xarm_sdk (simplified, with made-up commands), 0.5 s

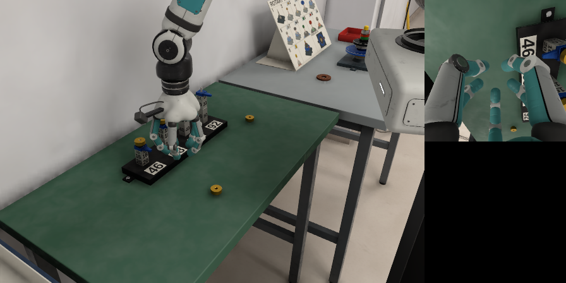R 552 8 105, 0 0 -100, 6 -100 0, 42, tips 0 -29 147, 28 -9 147, 17 23 147, -17 24 146, -27 -9 147. Base. Camera 295 741 599, 20 -83 -53, -97 -22 -2
arm.set_servo_cartesian([552.5, 7.6, 104.7, -179.8, -0.3, 3.4])
arm.set_gripper_position(223)
arm.move_thumb(0.0, -28.7, 146.5)
arm.move_index(27.9, -9.2, 146.7)
arm.move_middle(16.8, 23.4, 146.5)
arm.move_ring(-16.5, 23.5, 146.2)
arm.move_little(-27.5, -8.9, 146.7)
base.move(0.0, 0.0, 0.0)

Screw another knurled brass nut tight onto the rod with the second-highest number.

arm.set_servo_cartesian([463.2, 32.5, 58.5, -179.7, -0.4, 55.5])
arm.set_gripper_position(225)
arm.move_thumb(0.0, -28.5, 146.5)
arm.move_index(27.8, -8.9, 146.7)
arm.move_middle(16.8, 23.5, 146.5)
arm.move_ring(-16.8, 24.1, 146.7)
arm.move_little(-27.9, -9.5, 146.5)
base.move(0.0, -0.1, 0.0)
